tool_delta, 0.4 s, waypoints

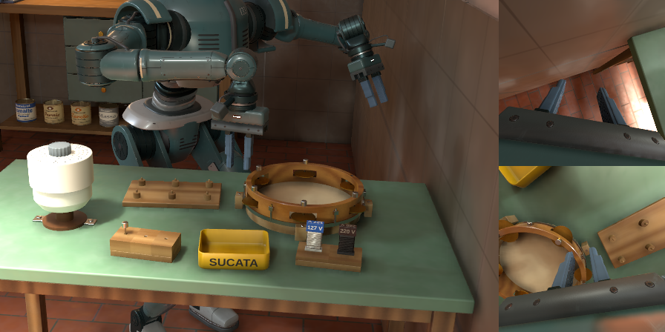R -8 496 1330, -1 100 0, -96 -1 28, 26. L 365 470 1776, 38 88 -28, -58 -1 -81, 55. Base. Camera 612, 1 35 94, 100 -3 0

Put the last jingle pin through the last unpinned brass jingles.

R631583506499500516500 L500500500 B500500500
